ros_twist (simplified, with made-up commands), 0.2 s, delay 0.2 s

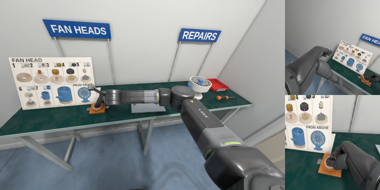R 642 21 47, 23 59 -77, 94 -34 1, 0, tips 18 36 124, 17 57 125, 6 44 74, -10 40 66, -21 39 60. L 377 437 286, 58 -64 -50, -80 -56 -22, 96, tips 15 12 123, 21 -106 124, 4 -106 125, -13 -107 122, -28 -104 102. Base. Head -25 32. Camera 148 -36 484, 69 -35 -63, -41 -91 6

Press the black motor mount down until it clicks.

right_twist: {linear: {x: 0.004, y: 0.000, z: -0.012}, angular: {x: 0.00, y: 0.00, z: 0.00}}
right_gripper: {position: 0.002}
right_thumb: {thumb_x: -0.017, thumb_y: -0.003, thumb_z: -0.001}
right_index: {index_x: -0.005, index_y: 0.003, index_z: 0.000}
right_middle: {middle_x: 0.000, middle_y: 0.000, middle_z: 0.000}
right_ring: {ring_x: 0.000, ring_y: 0.000, ring_z: 0.000}
right_little: {little_x: 0.000, little_y: 0.000, little_z: 0.000}
left_twist: {linear: {x: 0.002, y: 0.000, z: -0.001}, angular: {x: 0.00, y: 0.00, z: 0.00}}
left_gripper: {position: 0.096}
left_thumb: {thumb_x: 0.000, thumb_y: 0.000, thumb_z: 0.000}
left_index: {index_x: 0.000, index_y: 0.000, index_z: 0.000}
left_middle: {middle_x: 0.000, middle_y: 0.000, middle_z: 0.000}
left_ring: {ring_x: 0.000, ring_y: 0.000, ring_z: 0.000}
left_little: {little_x: 0.000, little_y: 0.000, little_z: 0.000}
cmd_vel: {linear: {x: 0.000, y: 0.000}, angular: {z: 0.00}}
head: {pan: 0.00, tilt: 0.00}
